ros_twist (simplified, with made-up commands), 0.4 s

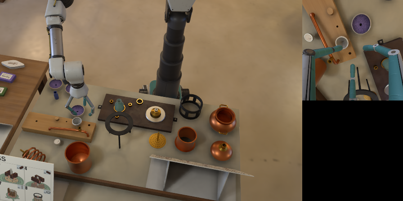R 443 -494 129, -1 0 -100, -44 90 1, 66, tips 0 -39 199, 34 20 199, -34 20 199. Base. Camera 1339 -270 1365, -61 7 -79, 5 100 6

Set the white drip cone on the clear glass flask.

twist: {linear: {x: 0.031, y: -0.059, z: -0.008}, angular: {x: 0.00, y: 0.00, z: -0.06}}
gripper: {position: 0.066}
thumb: {thumb_x: 0.000, thumb_y: 0.000, thumb_z: 0.000}
index: {index_x: 0.000, index_y: 0.000, index_z: 0.000}
middle: {middle_x: 0.000, middle_y: 0.000, middle_z: 0.000}
cmd_vel: {linear: {x: 0.000, y: 0.000}, angular: {z: 0.000}}
